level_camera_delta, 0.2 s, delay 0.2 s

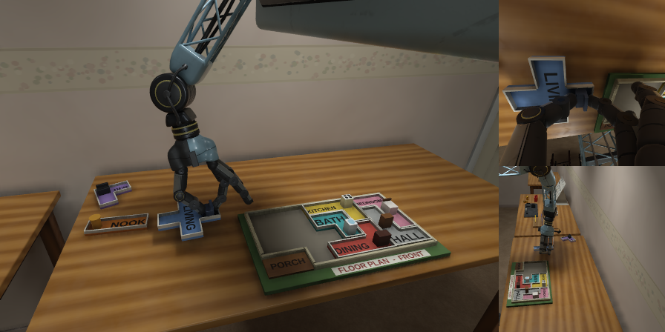R -98 414 581, 23 96 -14, 95 -19 27, 13, tips 0 -20 174, 30 95 176, 0 16 176, -30 96 176. Camera 491, 1 47 88, 100 -1 0

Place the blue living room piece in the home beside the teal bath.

R563460497500459501487t500527487i500500500m500460477r500500500
